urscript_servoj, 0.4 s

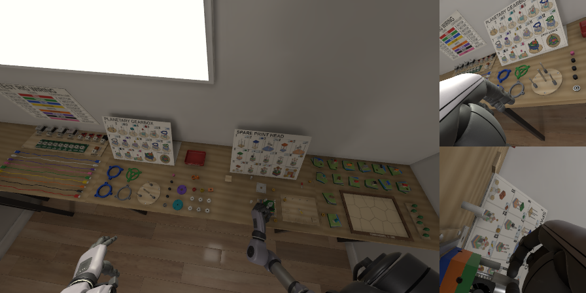R joints -26 -3 63 -131 -64 78, 254 -331 97, 17 -97 -19, 97 13 21, 0, tips 15 34 109, 21 54 110, 5 45 64, -12 43 56, -28 40 52. L joints -19 19 133 11 -76 14, 369 320 271, 0 0 -100, -100 0 0, 96, tips 15 12 123, 26 -105 124, 5 -106 125, -16 -106 122, -40 -102 103. Torso joints 762. Base. Head -28 58. Camera 221 -32 961, 47 -25 -85, -47 -88 0
servoj([-0.4509, -0.0464, 1.0918, -2.2859, -1.1217, 1.3609]) # right
rq_move(255) # right
set_thumb([0.015, 0.034, 0.109]) # right
set_index([0.021, 0.054, 0.110]) # right
set_middle([0.005, 0.045, 0.064]) # right
set_ring([-0.012, 0.043, 0.056]) # right
set_little([-0.028, 0.040, 0.052]) # right
servoj([-0.3323, 0.3365, 2.3283, 0.1909, -1.3280, 0.2358]) # left
rq_move(0) # left
set_thumb([0.015, 0.012, 0.123]) # left
set_index([0.026, -0.105, 0.124]) # left
set_middle([0.005, -0.106, 0.125]) # left
set_ring([-0.016, -0.106, 0.122]) # left
set_little([-0.040, -0.102, 0.103]) # left
set_torso([0.762])
set_base([0.000, 0.000, 0.0000])
set_head([-0.4879, 1.0125])

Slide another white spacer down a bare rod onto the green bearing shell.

servoj([-0.4093, -0.0414, 0.9970, -2.2964, -1.1504, 1.4011]) # right
set_thumb([0.016, 0.039, 0.107]) # right
set_index([0.020, 0.049, 0.107]) # right
set_ring([-0.012, 0.042, 0.056]) # right
